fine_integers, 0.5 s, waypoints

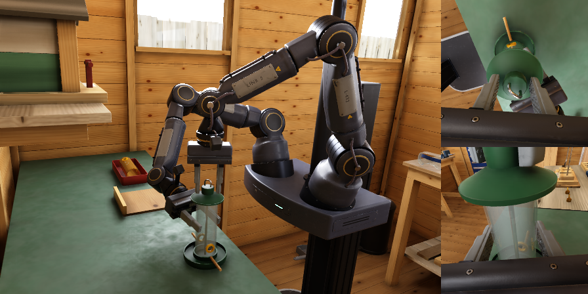R 454 104 106, -27 93 -24, 96 28 0, 57. L 454 102 205, 0 1 -100, 93 -38 0, 43. Base. Camera 816 827 550, -46 -85 -28, -88 46 5
45449,10438,10618,-11537,-15264,-8965,5710,45434,10151,20529,-26066,-17492,-94,4304,0,0,0

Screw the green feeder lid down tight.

45420,10436,10167,-11618,-15359,-8904,5220,45431,10199,20641,-13309,-28391,-37,4303,6,9,0
